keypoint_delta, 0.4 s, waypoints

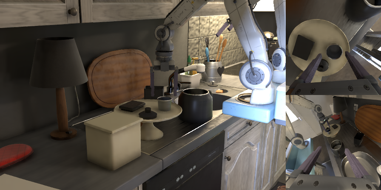R 405 125 1610, -61 54 -57, -43 38 82, 80. L 82 342 1242, 0 100 0, 100 0 0, 80. Camera 521, 0 27 96, 100 1 0

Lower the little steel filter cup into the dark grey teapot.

R500500500 L502534504501500500501500500
